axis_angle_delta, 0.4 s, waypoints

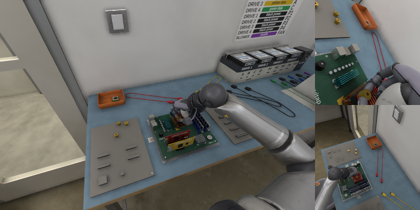R 404 -304 61, 0 0 -100, 100 10 0, 4, tips 14 26 90, 15 49 92, 5 38 54, -8 35 49. Base. Head -30 42. Camera 122 -44 475, 64 -37 -67, -50 -87 0

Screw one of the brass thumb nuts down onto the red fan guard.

position: 0.0 0.0 -0.3; gripper: 0.0; thumb: 0.1 0.9 -0.4; index: 0.2 -0.9 -0.5; middle: 0.0 0.0 0.1; ring: 0.0 0.1 -0.1
base: 0.0 0.0 0.0
head: -0.1 0.0
